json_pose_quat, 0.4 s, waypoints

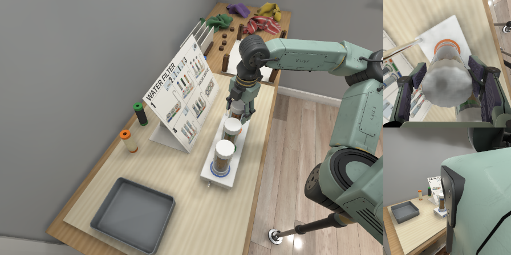R 592 13 154, 0 0 -100, -99 -12 0, 72. Base. Camera 299 396 685, 50 -31 -81, -55 -84 -2
{"arm": {"position": [0.592, 0.013, 0.154], "rotation": [0.001, -0.750, 0.662, 0.001], "gripper": 0.072}, "base": [0.000, 0.000, 0.000]}

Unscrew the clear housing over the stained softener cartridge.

{"arm": {"gripper": 0.048}}
